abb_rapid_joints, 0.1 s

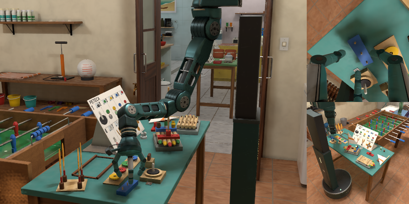R joints -55 22 73 35 -75 118, 295 414 62, 0 0 -100, 40 -91 0, 72, tips 0 -44 152, 38 22 153, -39 22 153. Torso joints 793. Base. Camera -168 1637 668, 28 -93 -23, -96 -29 -1
MoveAbsJ [-55.0,22.3,72.7,34.7,-74.8,118.0], vmax, fine, tool0;
g_MoveTo 71.8;
Set_thumb [0.0,-44.2,152.5];
Set_index [37.7,21.8,152.7];
Set_middle [-38.8,22.4,153.0];
Set_torso [793.0];
Set_base [0.0,0.0,0.0];

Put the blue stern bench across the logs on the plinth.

MoveAbsJ [-54.9,22.1,69.5,35.5,-71.7,115.5], vmax, fine, tool0;
Set_thumb [0.0,-44.1,152.5];
Set_index [38.1,21.6,152.7];
Set_middle [-39.5,22.2,152.2];
